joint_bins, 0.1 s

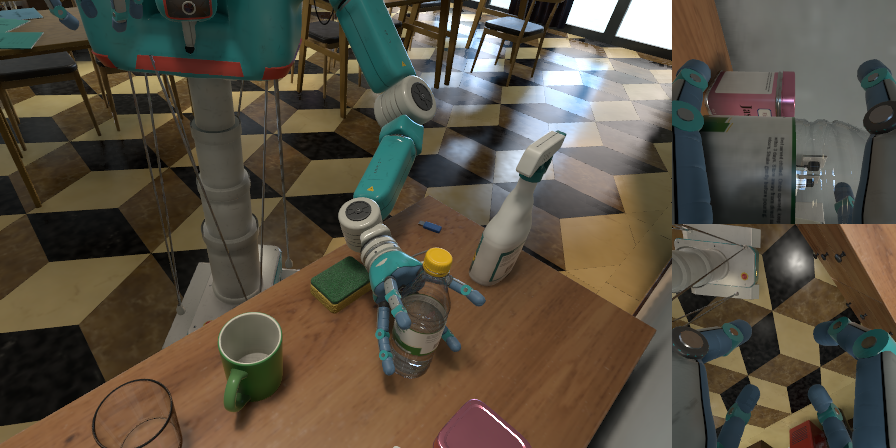R joints 120 27 -85 78 122 -88 113, 418 20 398, 0 0 -100, 77 -64 0, 64, tips 0 -40 123, 37 0 123, 0 37 123, -37 0 123. L joints 26 37 -35 69 -54 -46 -27, 641 460 106, 91 42 -4, -27 66 70, 126, tips 0 73 123, 73 0 123, 0 -73 123, -73 0 123. Torso joints 526. Camera 964 330 544, -77 0 -64, -5 100 6

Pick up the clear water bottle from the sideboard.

131 127 123 127 132 130 164 65 128 129 128 128 128 128 128 128 128 128 128 128 129 127 128 124 126 130 131 255 128 128 128 128 128 128 128 128 128 128 128 128 128
